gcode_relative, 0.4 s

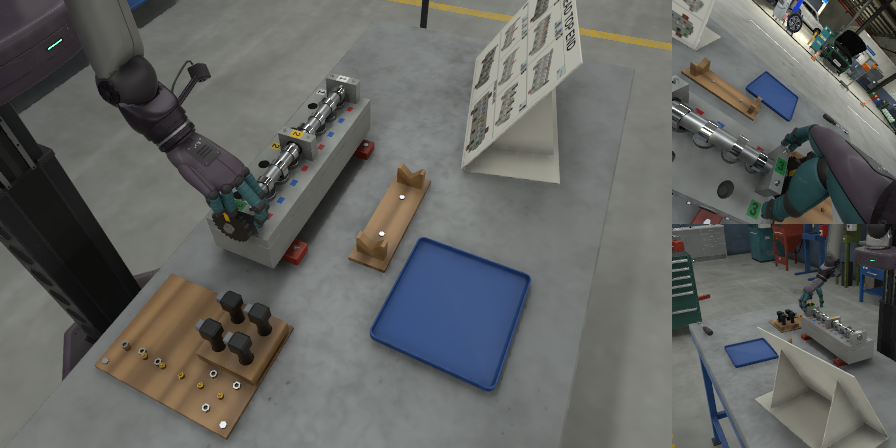R 477 48 1005, 2 -1 -100, 100 -5 2, 83, tips 15 -2 125, 24 95 125, 6 96 126, -10 40 65, -22 40 59. Base. Camera 878 -331 1568, -33 56 -76, 89 45 -5

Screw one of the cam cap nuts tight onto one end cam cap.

G91 G1 X-1.7 Y-11.3 Z46.4 A-0.1 B0.0 C0.5 S82.4
M100 (middle) -0.2 -1.0 0.0
